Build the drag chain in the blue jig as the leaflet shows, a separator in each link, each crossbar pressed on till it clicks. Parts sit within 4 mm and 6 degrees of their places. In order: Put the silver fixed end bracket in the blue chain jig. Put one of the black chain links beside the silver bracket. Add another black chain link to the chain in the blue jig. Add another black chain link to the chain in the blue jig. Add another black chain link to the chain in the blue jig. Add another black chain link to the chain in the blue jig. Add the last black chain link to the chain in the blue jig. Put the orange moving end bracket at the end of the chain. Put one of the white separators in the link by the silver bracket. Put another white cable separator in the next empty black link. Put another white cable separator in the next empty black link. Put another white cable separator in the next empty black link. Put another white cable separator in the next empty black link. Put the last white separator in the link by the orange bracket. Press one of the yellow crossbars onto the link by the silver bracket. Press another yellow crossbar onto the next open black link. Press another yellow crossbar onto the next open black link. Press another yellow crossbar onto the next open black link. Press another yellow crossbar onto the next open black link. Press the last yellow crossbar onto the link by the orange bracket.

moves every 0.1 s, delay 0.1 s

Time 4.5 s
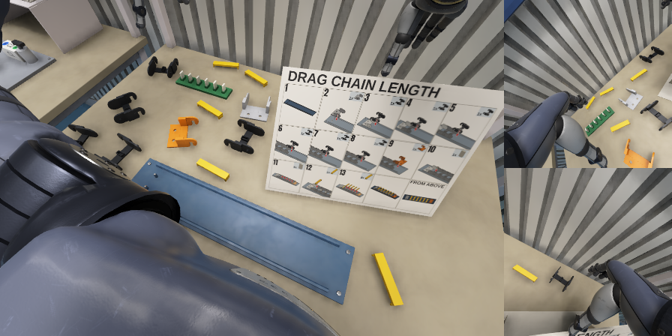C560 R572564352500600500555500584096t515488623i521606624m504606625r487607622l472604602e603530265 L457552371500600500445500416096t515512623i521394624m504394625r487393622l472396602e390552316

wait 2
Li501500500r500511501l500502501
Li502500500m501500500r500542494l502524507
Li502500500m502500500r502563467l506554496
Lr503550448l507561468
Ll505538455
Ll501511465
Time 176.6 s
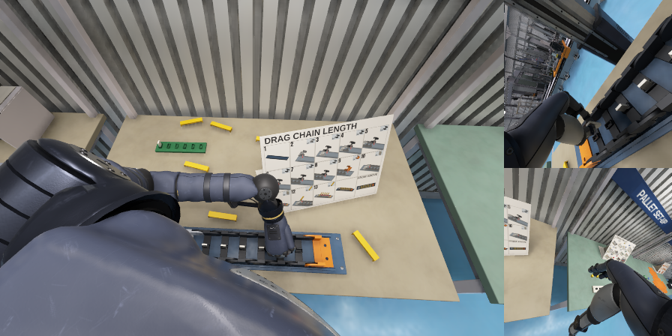C560 R646583253500600500555500584096t515488623i521606624m504606625r487607622l472604602e615546155 L523671280540591498506499600000t515460624i517445625m507455563r490457555l478458551e430618305

L499501500
hold
hold
L500500501497499501500
L500500503494498502500
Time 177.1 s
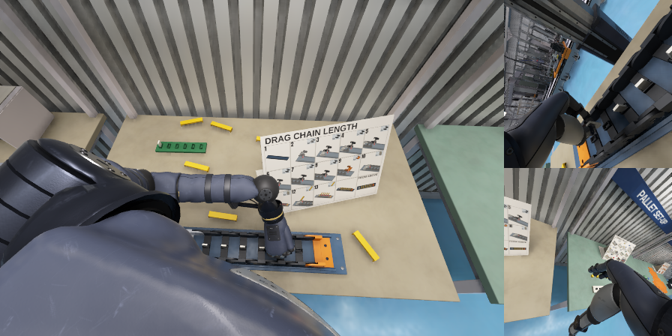C560 R646583253500600500555500584096t515488623i521606624m504606625r487607622l472604602e616546155 L523672280540592496506502600000t515460624i517445625m507455563r490457555l478458551e431618305

L500500504491497502500
L500502504490497502500
L500507503493498501500
L500511501497499501500
L500511499
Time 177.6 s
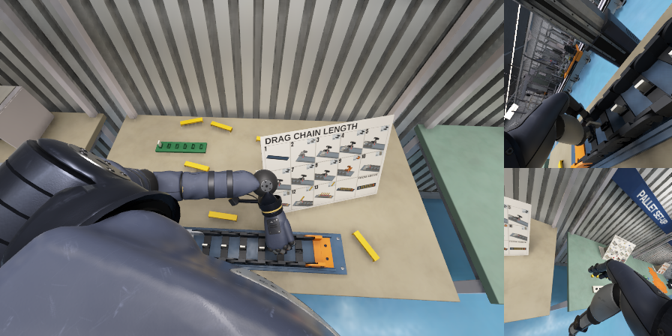C560 R646583253500600500555500584096t515488623i521606624m504606625r487607622l472604602e616546155 L523674281538591486502515599000t515460624i517445625m507455563r490457555l478458551e432619305

L500508499
L499507500
L499507500
L500505500
L500504500
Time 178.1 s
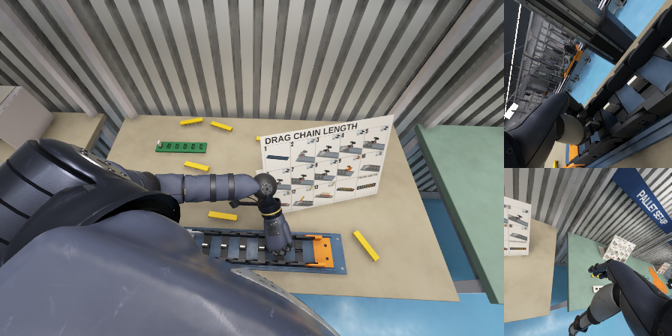C560 R646583253500600500555500584096t515488623i521606624m504606625r487607622l472604602e616546155 L523678281537592485502515599000t515460624i517445625m507455563r490457555l478458551e433620304

hold
L500501500
Lt503489496i501512495
hold
Lt502492498i501509497
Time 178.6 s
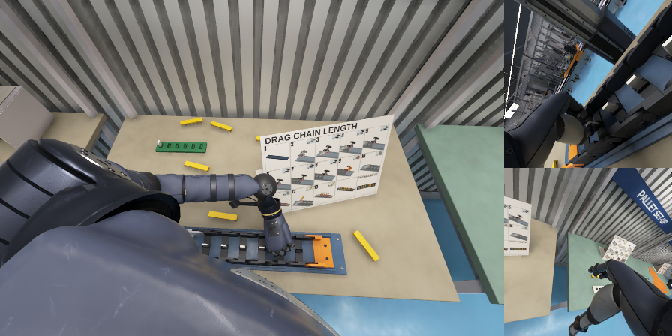C560 R646583253500600500555500584096t515488623i521606624m504606625r487607622l472604602e616546155 L523678281537592486502515599000t515460624i516446625m507455563r490457555l478458551e433620303

Lt501497499i501503499
L500500500t500501500i501499500
Lt500502500i500498500
L500499500t500503500i500497500
L500498500t500504500i499496500
L500496500m500500501
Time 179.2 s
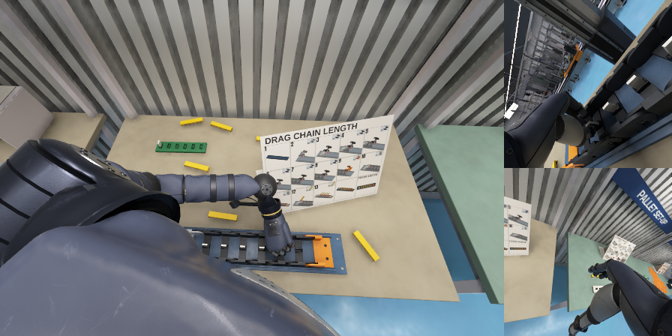C560 R646583253500600500555500584096t515488623i521606624m504606625r487607622l472604602e616546155 L523678281537592486502515599001t515464624i517442625m507455563r490457555l478458551e433620303

L500490500t500503500i499497500m500499503r500501502l500500503
L498484502500499500500t500503500m500501507r500502506l500501504
L488480510500496500500i499498500m500501504r500502504l501503506
L476480520501491500500m500501506r500502506l500502503
L464487530501487499500m500501504r500501505l500500502
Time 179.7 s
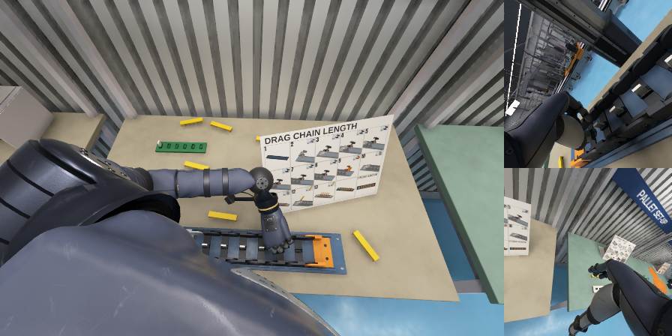C560 R646583253500600500555500584096t515488623i521606624m504606625r487607622l472604602e615546155 L518670286538592489495514599006t515468624i515438625m507456569r490459561l478460556e425615306

L456495536501484499500m500501504l500500502
L453499539502482500500m499500502r500500502
L453500539502482500500m499500502r500500501
L454500539502483500500r500500501l501500501
L454500540502482500500m500500501
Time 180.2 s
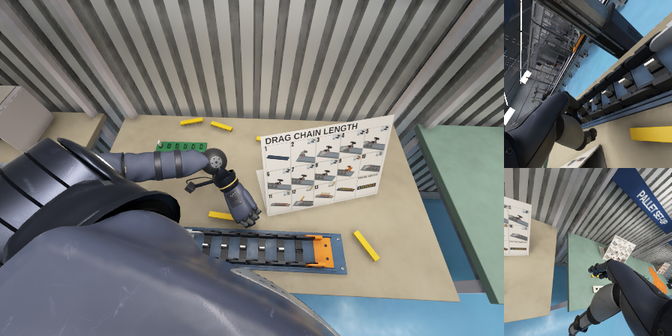C560 R646583253500600500555500584096t515488623i521606624m504606625r487607622l472604602e616546155 L496668305540592503467512594006t515468624i515438625m506457574r490460565l478460558e404601305

L454499540502482501500
L454499540502482501500l500501501
L454499540502483500500
L454500539502483501500
L454500539501482501500
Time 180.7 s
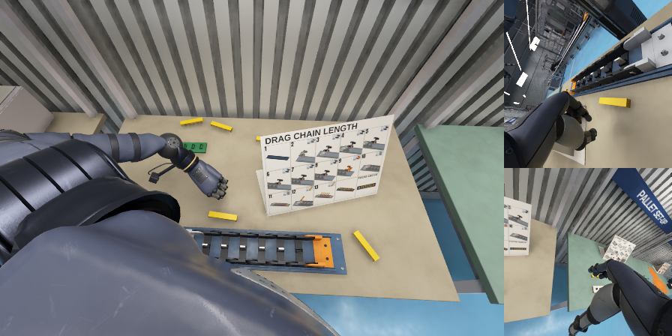C560 R646583253500600500555500584096t515488623i521606624m504606625r487607622l472604602e616546155 L468667329535592520435508576006t515468624i515438625m506457574r490460566l478461560e387578303

L454499539501482501500
L454499540502482502500
L455500540502482502500
L455500539502482501500e496499492
L455499539501483501500e498501495
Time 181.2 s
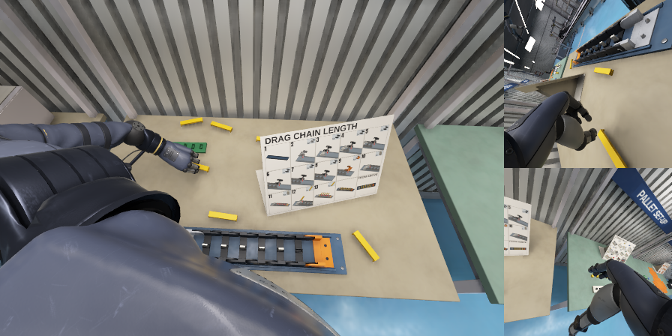C560 R646583253500600500555500584096t515488623i521606624m504606625r487607622l472604602e616546155 L445667349525592531415505552006t515468624i515438625m506457574r490460566l478461560e384573299

L455499540501483502500e500503497
L455499541501482502500e502505500
L455499541501482502500e505510502
L456500540501482502500e507516502
L459500537501483502500
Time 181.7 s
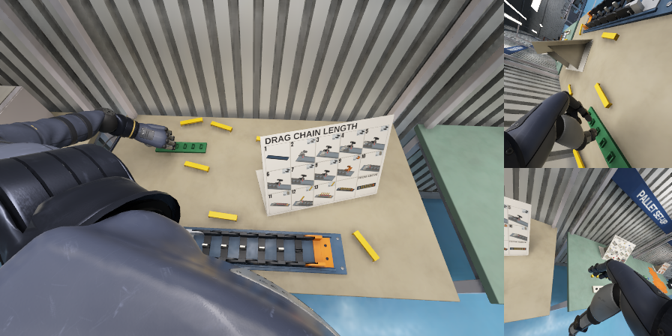C560 R646583253500600500555500584096t515488623i521606624m504606625r487607622l472604602e616546155 L419666372511592538402503522006t515468624i515438625m506457574r490460566l478461560e384576298

L463502532501486502500
L475507522501490502500
L488512511
L496509504500498501500
L500503501
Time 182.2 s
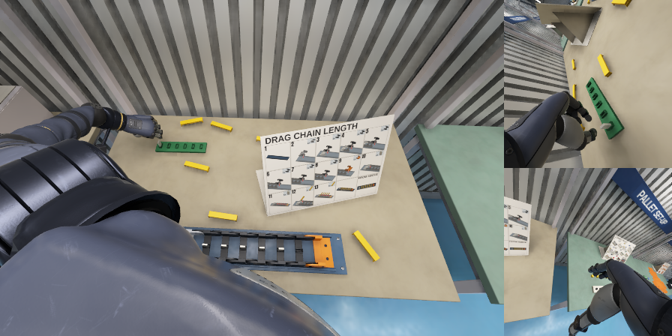C560 R646582253500600500555500584096t515488623i521606624m504606625r487607622l472604602e616546155 L405669384502591540400501503006t515468624i515438625m506457574r490460566l478461560e390584302

hold
hold
L500506500
L500512501
L501516501
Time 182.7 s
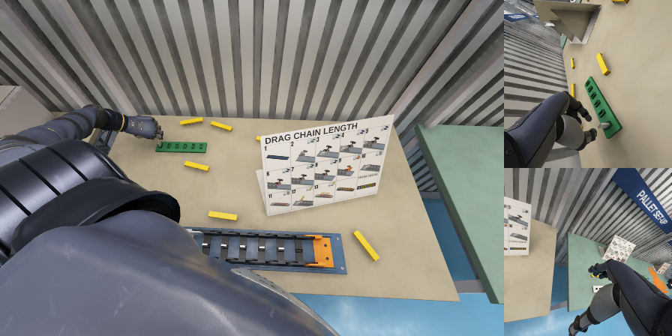C560 R646582253500600500555500584096t515488623i521606624m504606625r487607622l472604602e616546155 L405671384501591540400500502006t515468624i515438625m506457574r490460566l478461560e391585303

L501516500
L500514499
L499510500
L499505500
hold
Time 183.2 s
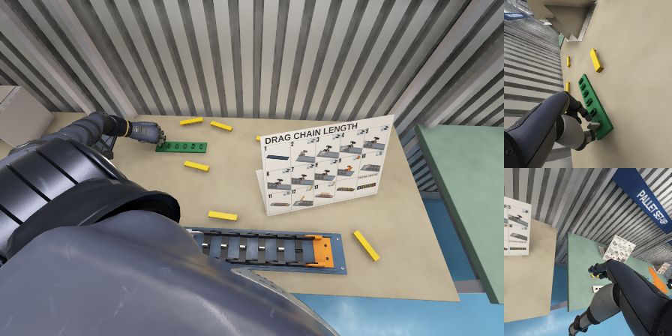C560 R646582253500600500555500584096t515488623i521606624m504606625r487607622l472604602e616546155 L405678385501591541400500502006t515468624i515438625m506457574r490460566l478461560e396592305

hold
L500500500
Lt500497500i500503500
Lt500496500i500504500
Li500504500
Lt500497500i500504500
Lt500497500i500504500
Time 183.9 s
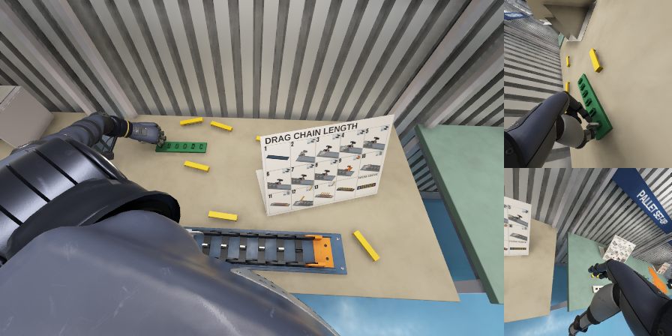C560 R646582253500600500555500584096t515488623i521606624m504606625r487607622l472604602e616546155 L405679384501591540400500502001t515465624i516441625m506457574r490460566l478461560e397592305

Lt500497500i500505500
Lt500497500i500505500
Lt500501500i500503500
Lt501495499i501505498m500500499r500500499l500500499
Lt502490497i502509496m500500497r500500497l501500497
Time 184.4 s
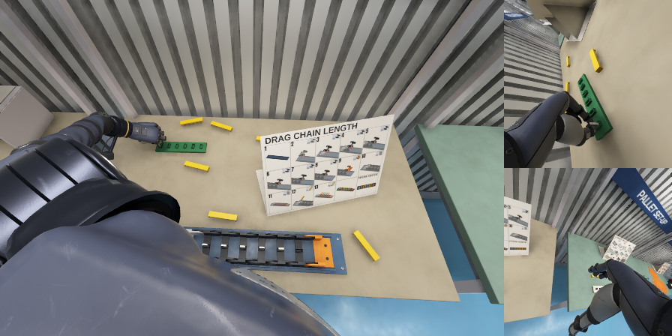C560 R646582253500600500555500584096t515488623i521606624m504606625r487607622l472604602e616546155 L405679384501591540400500502000t515463624i516446626m506457574r490460566l478461560e397592305

Lt502486495i502511495
L500499500m500500497r500500497l501499497
L500496499i502512496m500500497r500500497l501499497
L500489499i502513495m500500497r500500497
L502482498m500500497r500500497l500500498e486483495
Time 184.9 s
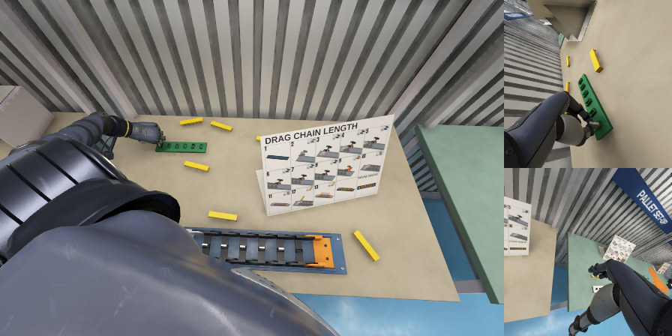C560 R646582253500600500555500584096t515488623i521606624m504606625r487607622l472604602e616546155 L405677384501591540400500502000t515461624i517446626m506457570r490460561l479460555e395590304

L509474492501504500500e479472490
L520470483500508500500t501488496m500500497r500499497l500500498
L535478473500512500500
L545490465500515500500m500500497l500499498
L548498461500517499500m500500497r499499499e491486492
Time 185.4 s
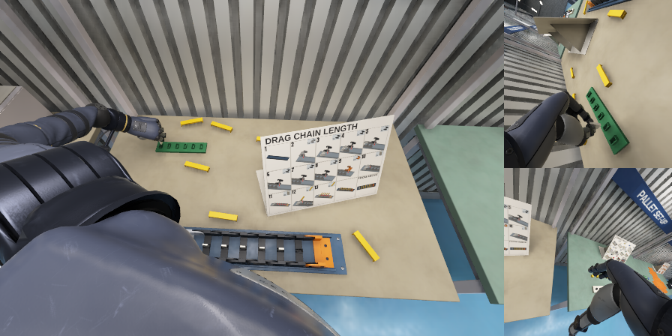C560 R646583253500600500555500584096t515488623i521606624m504606625r487607622l472604602e616546155 L414666377505591541401500513000t515461624i516447625m506456566r490459558l479460552e386578299

L548500462500517499500e495489498
L548500462500517500500m500499498r500499499l500499499e497491500
L548500462499517500500e500493505
L548500461499518499500e502496508
L548499462500518499500t502488496r499499499e504498510
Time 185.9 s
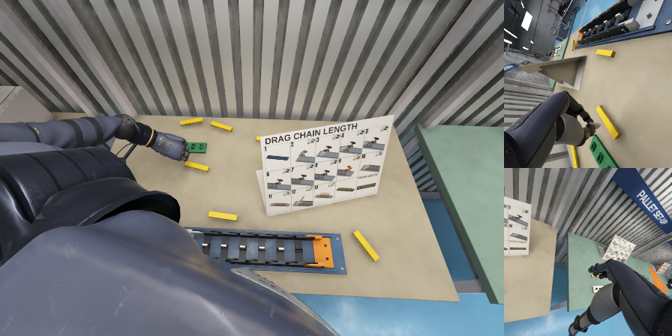C560 R646583253500600500555500584096t515488623i521606624m504606625r487607622l472604602e616546155 L441666356517591537410499543000t515461624i516447625m506455563r490458556l478459551e383572298

L548500462500517500500e506501512
L547500463500517500500
L548500462499517499500
L548500462499517499500
L548499462500517500500
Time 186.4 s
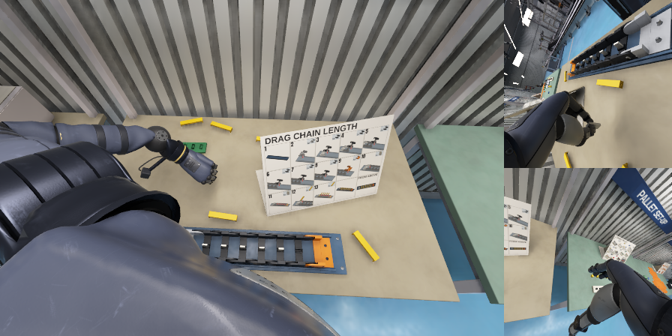C560 R646583253500600500555500584096t515488623i521606624m504606625r487607622l472604602e616546155 L467666335528591529429500570000t515461624i516447625m506455563r489457556l478458551e387575303

L548499462500517500500
L548500462499517500500
L548500462499517500500
L549500463500517500500
L549499463500517500500
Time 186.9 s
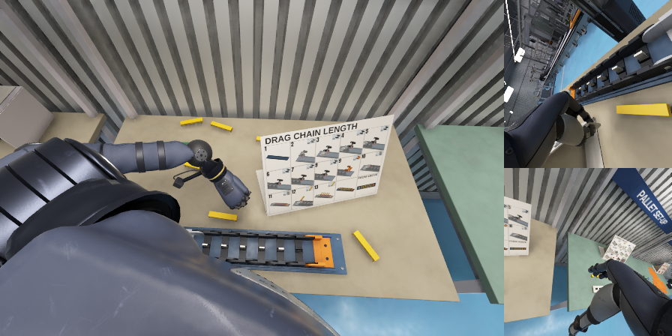C560 R646583253500600500555500584096t515488623i521606624m504606625r487607622l472604602e616546155 L494666313536591518455500589000t515461624i516447625m506455563r489457556l478458551e399595305

L548499462500516500500
L548500462499516500500
L549500463499517500500
L548500463500517500500
L544502465500516500500
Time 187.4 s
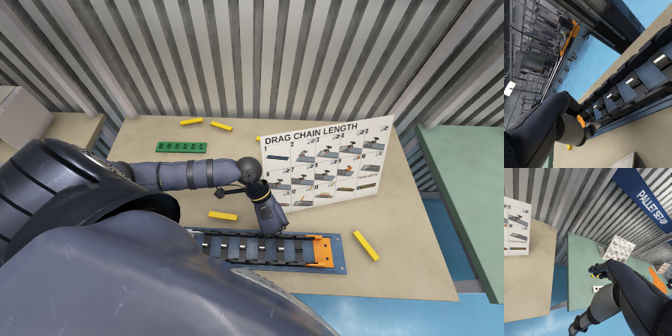C560 R646583253500600500555500584096t515488623i521606624m504606625r487607622l472604602e616546155 L521666292540592506485500599000t515461624i516447625m506455563r489457556l478458551e424614307

L538506470499513500500
L524512482499508499500
L509516493500503499500
L500512498
L498504500500500500500
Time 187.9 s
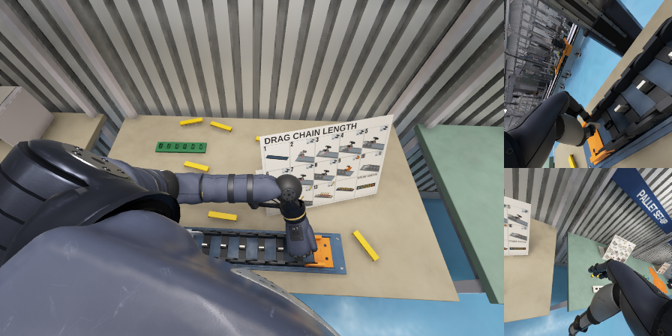C560 R646583253500600500555500584096t515488623i521606624m504606625r487607622l472604602e615546155 L537671280540591498505500600000t515461624i516447625m506455563r489457556l478458551e444621305

hold
hold
L501500502496499501500
L500501503492499502500
L499506503493499502500
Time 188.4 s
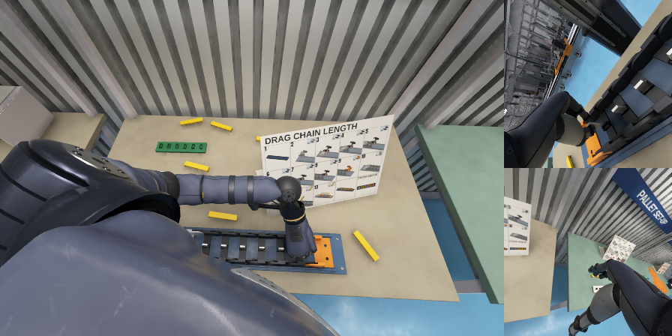C560 R646583253500600500555500584096t515488623i521606624m504606625r487607622l472604602e616546155 L537672280540592496504502600000t515461624i516447625m506455563r489457556l478458551e445622305

L499511502495499502500
L500511500
L500508500
L500507500
L500507500
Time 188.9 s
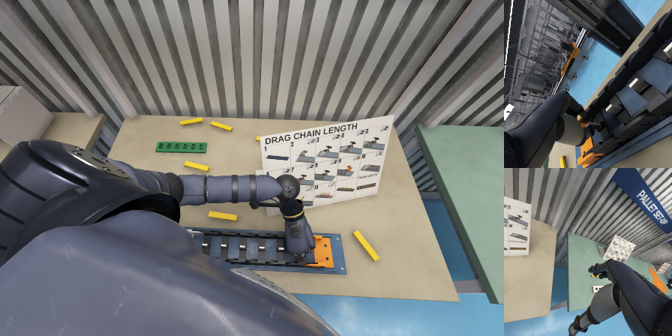C560 R646583253500600500555500584096t515488623i521606624m504606625r487607622l472604602e616546155 L537676280537592489503510599000t515461624i516447625m506455563r489457556l478458551e447622304

L500506500
L499504500
hold
hold
hold
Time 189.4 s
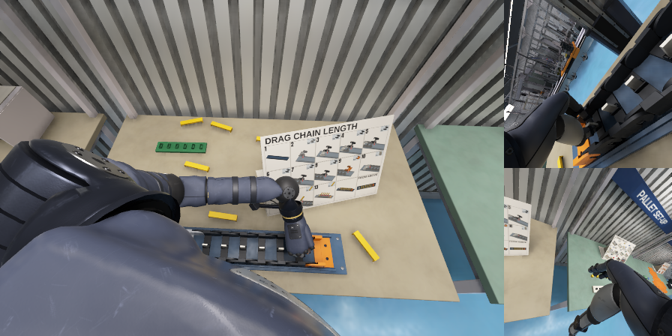C560 R646583253500600500555500584096t515488623i521606624m504606625r487607622l472604602e616546155 L537678280538592489503510599000t515461624i516447625m506455563r489457556l478458551e447622304

L500501500t502494498i501506498
Lt499500500i500500501
Lt500502500i500499500
L500500500t500503500i500498499
L500498499t500504500i499495500
L500496500t501505500i499492499m500500502r500501502l500501501
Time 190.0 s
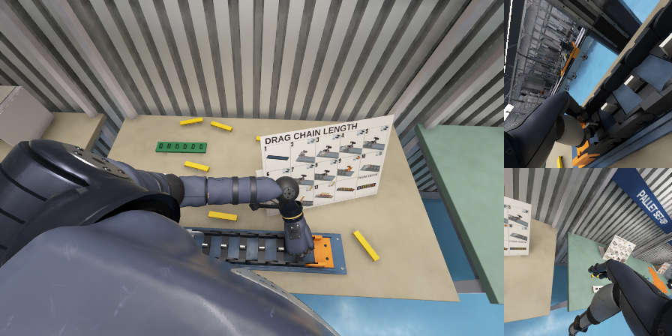C560 R646583253500600500555500584096t515488623i521606624m504606625r487607622l472604602e616546155 L537679280537592489503510599000t514464624i516445626m506455562r489457556l478458551e447622304

L500494500m500501507r501503503l501502505
L500490501m500501505r500502506l500501504
L499484500i500499500m500502505r500501504l501502504
L499479500m500502504r500500503l501501504
L500480500r500500502l501501504
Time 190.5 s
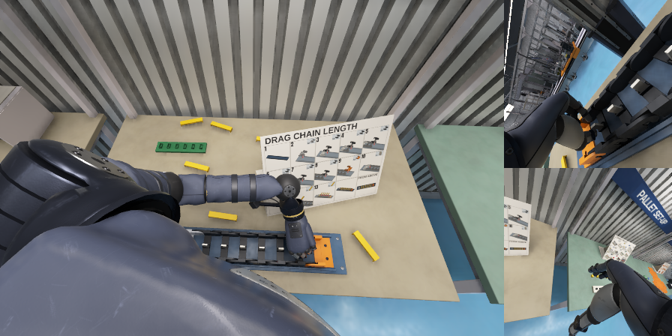C560 R646583253500600500555500584096t515488623i521606624m504606625r487607622l472604602e616546155 L537674280537592490503510599006t515468624i515438625m506457568r490460561l478460555e446622305

L501485500m500500502r500500502
L500492500m500499502r500500502
Lr500500502
Lr500500502
Lm500499501
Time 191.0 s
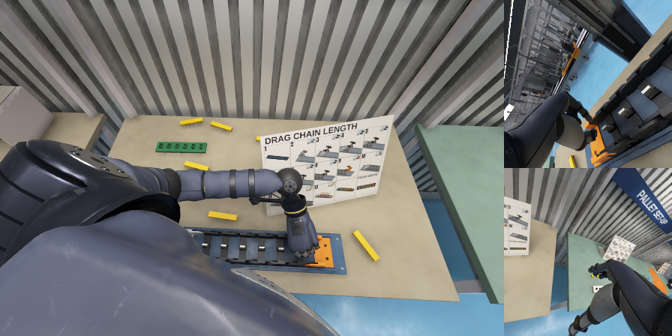C560 R646583253500600500555500584096t515488623i521606624m504606625r487607622l472604602e616546155 L537667280537592490503510599006t515469624i516438626m506457573r490460565l479461559e446621307

Lm500499501
Lt500504501i500494501m499499505
Lt499517503i501480503m499495523
Lt500532502i503468501m498472544
Lt500535498i506467497m499448544
Lt501527496i506476496m498445526
Li505487497m503463506
